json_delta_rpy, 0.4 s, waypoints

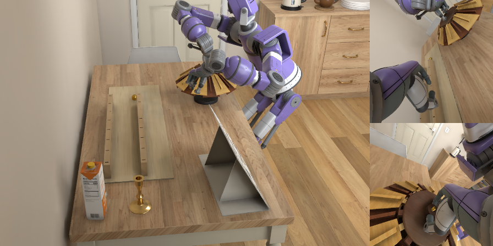R 287 -86 190, 1 0 -100, -73 -68 -1, 14, tips 18 27 107, 18 66 108, 6 45 63, -10 43 56. L 555 299 273, 39 0 -92, 0 100 0, 10, tips 17 -29 106, 18 -65 108, 6 -44 74, -10 -41 65. Base. Camera 1316 1918 1147, -35 -79 -50, -91 40 1

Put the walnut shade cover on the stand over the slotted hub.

{"right": {"position": {"x": 0.0, "y": 0.2, "z": 0.1}, "grip": 0.24, "thumb": {"thumb_x": -0.7, "thumb_y": -6.9, "thumb_z": 0.1}, "index": {"index_x": -0.8, "index_y": 7.7, "index_z": 0.2}, "middle": {"middle_x": 0.0, "middle_y": -1.0, "middle_z": 2.0}, "ring": {"ring_x": 0.0, "ring_y": -1.0, "ring_z": 2.0}}, "left": {"position": {"x": 0.7, "y": 0.3, "z": 0.5}, "rotation": {"roll": 0.2, "pitch": -0.3, "yaw": 0.1}, "grip": 0.09, "thumb": {"thumb_x": 0.7, "thumb_y": -0.3, "thumb_z": 0.0}, "index": {"index_x": 0.0, "index_y": -0.1, "index_z": -0.1}, "middle": {"middle_x": -0.8, "middle_y": -0.2, "middle_z": 0.2}, "ring": {"ring_x": 0.0, "ring_y": 0.0, "ring_z": 0.1}}, "base": {"forward": -0.3, "left": -0.4, "turn_left": 0.0}}
